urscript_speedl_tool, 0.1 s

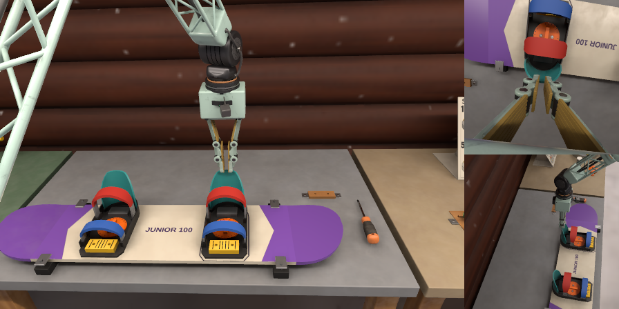R -34 520 827, 0 100 0, -100 0 4, 12. Camera 717, -2 51 86, 100 3 0

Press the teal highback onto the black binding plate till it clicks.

speedl(in_tool([-0.002, -0.001, 0.036, 0.00, 0.00, 0.00]), a=5)
rq_move(238)
